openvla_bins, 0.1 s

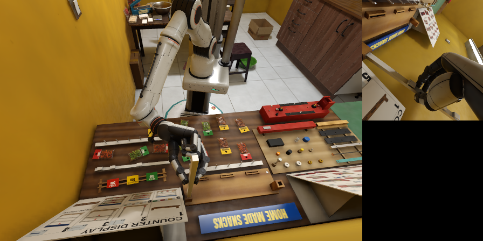R 29 171 491, 15 77 -62, 99 -9 14, 9, tips 22 50 177, 34 81 178, 8 80 178, -14 61 80, -31 59 73. Base. Camera 743, 1 -61 -79

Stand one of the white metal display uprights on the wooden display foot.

128 129 128 128 123 121 0 128 128 128 128 128 128 128 128 128 128 128 128 128 128 128 128 128 128
